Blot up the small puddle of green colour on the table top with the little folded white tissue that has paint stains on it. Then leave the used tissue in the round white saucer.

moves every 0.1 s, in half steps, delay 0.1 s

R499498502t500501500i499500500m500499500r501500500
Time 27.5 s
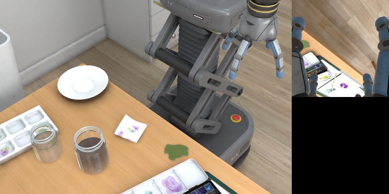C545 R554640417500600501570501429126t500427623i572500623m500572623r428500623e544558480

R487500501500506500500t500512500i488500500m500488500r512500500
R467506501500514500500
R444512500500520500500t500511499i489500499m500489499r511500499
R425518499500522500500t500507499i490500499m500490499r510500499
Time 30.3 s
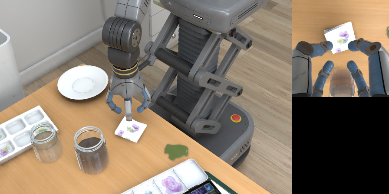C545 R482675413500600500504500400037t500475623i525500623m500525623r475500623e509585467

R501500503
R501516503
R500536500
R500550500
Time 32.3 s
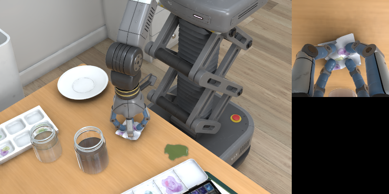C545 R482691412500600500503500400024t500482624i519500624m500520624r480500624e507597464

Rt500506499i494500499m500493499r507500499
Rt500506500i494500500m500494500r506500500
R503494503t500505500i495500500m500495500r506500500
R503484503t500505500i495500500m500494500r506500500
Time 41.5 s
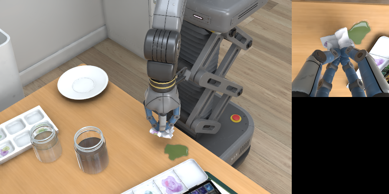C545 R504678399498600492504493400000t500492624i509500624m500505625r493500626e519587463

R537554479488500502500
R521550491490500502500
R509538499493500501500
R502524501
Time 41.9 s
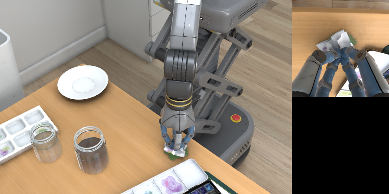C545 R511689394497599486503486401000t500492624i508500624m500505625r493500626e524594460

R497510503
R492502503
R493502497
R496500490r540500465
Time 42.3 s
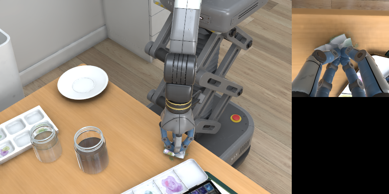C545 R511691394497599485504485401000t500492624i508500624m500505625r493500626e524596459

R505500489
R518502492
R528502505
R528500520
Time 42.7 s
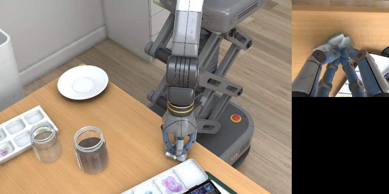C545 R512691392496599485504485401000t500492624i508500624m500505625r493500626e524599459

R511500531
R492500534
R475500529
R466502518
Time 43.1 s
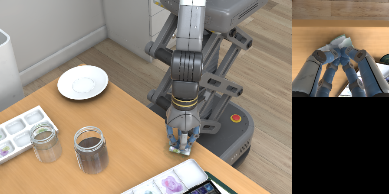C545 R514691397496599484504484401000t500492624i508500624m500505625r493500626e525593460

R461500505
R464500493
R476502479
R489500469
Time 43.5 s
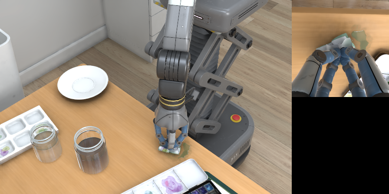C545 R507691397497599485504485401000t500492624i508500624m500505625r493500626e522594460

R503500467
R517502470
R529500482
R535500493
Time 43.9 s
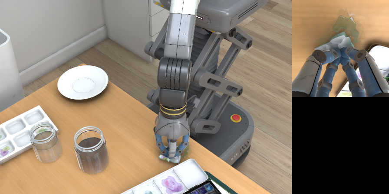C545 R508691390496599485504485401000t500492624i508500624m500505625r493500626e522602459

R539500505
R537500515
R530500526
R518500536
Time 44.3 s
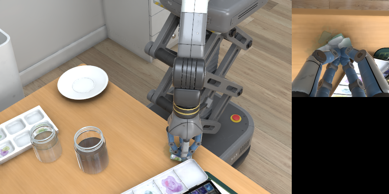C545 R515691391496599484504485401000t500492624i508500624m500505625r493500626e526600458

R501500539
R485500537
R471500527
R463500517
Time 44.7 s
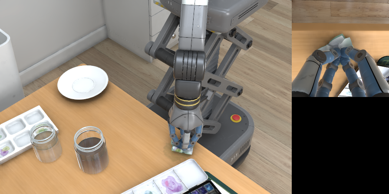C545 R515691397496599484504484401000t500492624i508500624m500505625r493500626e526592460

R460500507
R461500499
R469500485
R480500474
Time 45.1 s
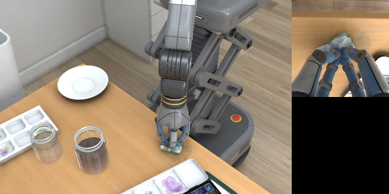C545 R507691397497599485504485401000t500492624i508500624m500505625r493500626e522593460

R496500468
R508500464
R522500472
R532500485
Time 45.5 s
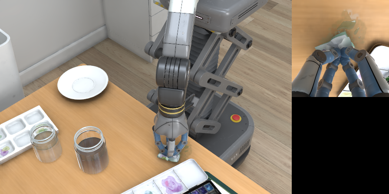C545 R507691390497599485504485401000t500492624i508500624m500505625r493500626e522601459

R537500500
R538500512
R534500523
R527500529
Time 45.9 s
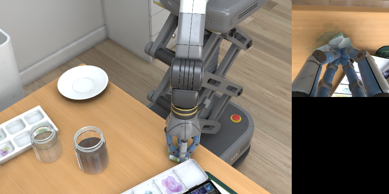C545 R515691390496599484504485401000t500492624i508500624m500505625r493500626e526601458

R511500535
R495500539
R478500532
R467500523
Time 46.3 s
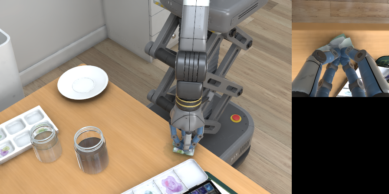C545 R516691396496599484504484401000t500492624i508500624m500505625r493500626e527593459

R462500514
R460500507
R466500492
R474500478
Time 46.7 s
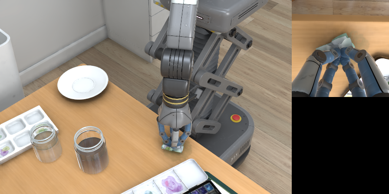C545 R508691398497599485504485401000t500492624i508500624m500505625r493500626e523592460

R489500469
R503502467
R519502471
R529500482
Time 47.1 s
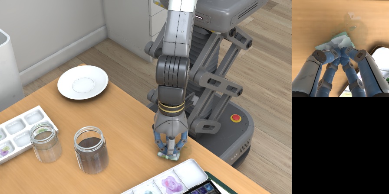C545 R507691392497599485504485401000t500492624i508500624m500505625r493500626e522600459

R534500497
R537500511
R530500526
R518500534
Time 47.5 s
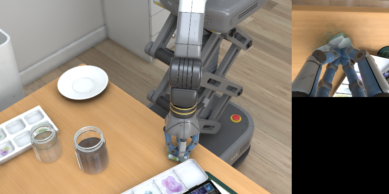C545 R514691391496599484504485401000t500492624i508500624m500505625r493500626e525600458

R497500533
R480500528
R467500517
R463498506
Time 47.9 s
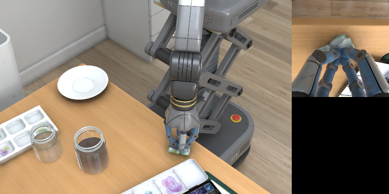C545 R513691396496599484504484401000t500492624i508500624m500505625r493500626e525593460

R475488503504500500500
R490472502507500499500
R497452501507500499500
R496436505507500499500
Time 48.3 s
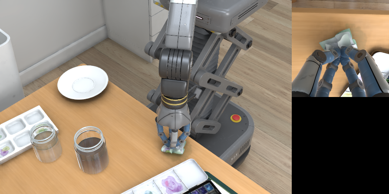C545 R509687396497599488504488401000t500492624i508500624m500505625r493500626e522594460

R488428512510500498500
R478428521510500498500
R463444537507500499500
R451462549507500499500
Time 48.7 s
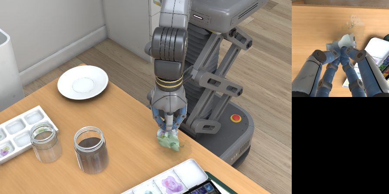C545 R505673399499600494504494400000t500492624i508500624m500505625r493500626e521587462

R449480550510500498500
R456492542510500498500
R474496526
hold
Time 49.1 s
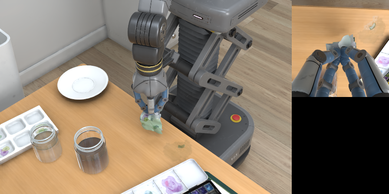C545 R495670409500600500504500400000t500492624i508500624m500505625r493500626e516581466

R500498504
hold
hold
hold
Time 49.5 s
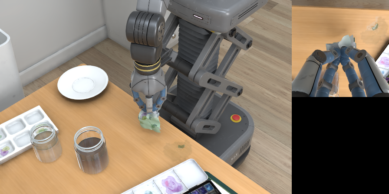C545 R495670409500600500504500400000t500492624i508500624m500505625r493500626e515580467

hold
hold
hold
hold
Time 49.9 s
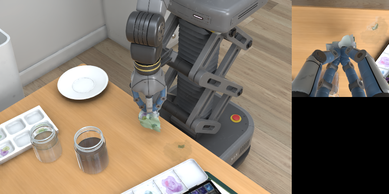C545 R495670409500600500504500400000t500492624i508500624m500505625r493500626e515580467

hold
hold
hold
hold
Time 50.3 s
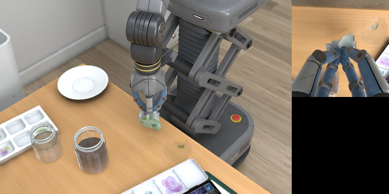C545 R495670409500600500504500400000t500492624i508500624m500505625r493500626e515580467

hold
hold
hold
R516496494
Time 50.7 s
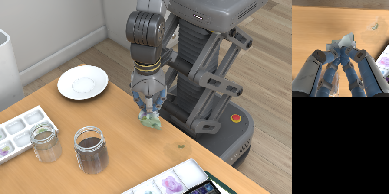C545 R495670409500600500504500400000t500492624i508500624m500505625r493500626e515580467

R534498482
R548504473
R556512469497500501500
R559528468
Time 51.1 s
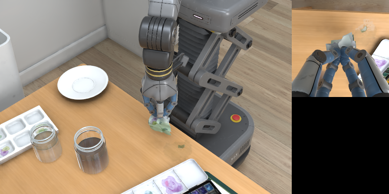C545 R503671404500600500504500400000t500492624i508500624m500505625r493500626e519583465

R556544469
R542556477498500499500
R528560486
R516554494
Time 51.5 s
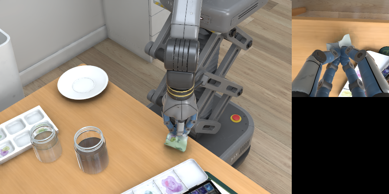C545 R513681398499600499504499400000t500492624i508500624m500505625r493500626e524592460

R507544499496500500500
R502530501
R501518503
R504508502
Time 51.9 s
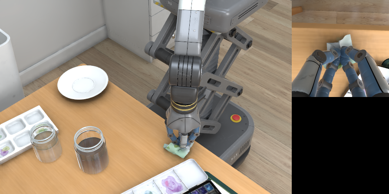C545 R515690397499600497504497400000t500492624i508500624m500505625r493500626e525599458

hold
R504500506
R502500510
R496500509
